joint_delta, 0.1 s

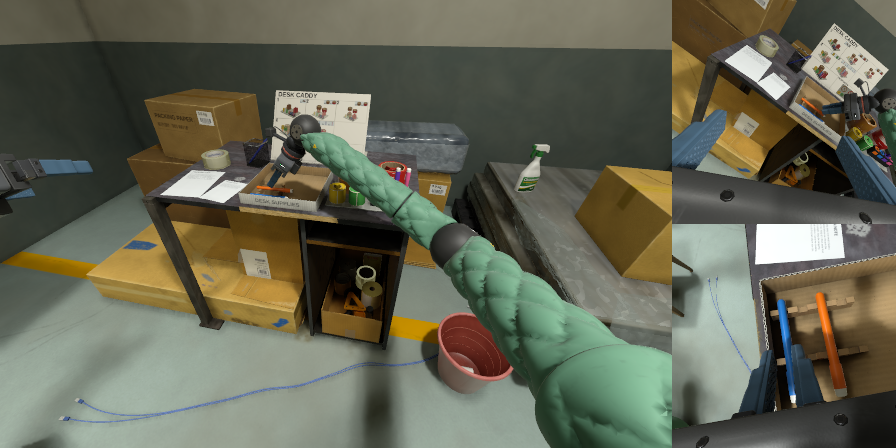R joints 67 15 -51 77 -108 80 -24, 958 78 85, 20 55 -81, 95 -30 3, 17. L joints 24 48 15 144 55 -88 -134, 603 386 288, 90 -21 -38, -8 -94 33, 110. Torso joints 461. Base. Camera 148 -9 486, 80 -12 -59, -14 -99 0

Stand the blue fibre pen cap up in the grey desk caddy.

R491485503482495474514500 B500500500
